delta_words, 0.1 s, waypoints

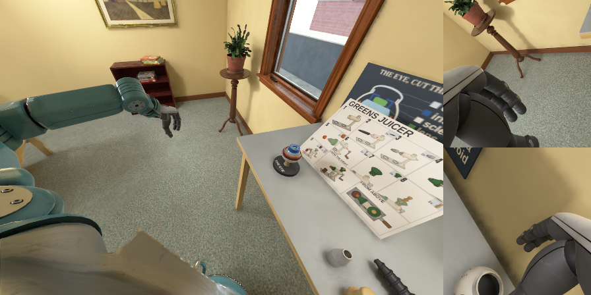R 749 425 88, 0 100 0, 80 0 60, 96, tips 15 -11 124, 21 104 125, 4 104 126. L -195 371 476, 0 100 1, -29 0 -96, 32, tips 15 -23 125, 21 -70 125, 4 -70 125. Base. Camera 544, 0 70 72, 100 0 0

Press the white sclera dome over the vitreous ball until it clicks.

R right 6 down 15 near 5 cw 1t500500500i500500501m500500500 L right 0 tipaway 0 open 1t500501500i500500500m500500500 B500499500
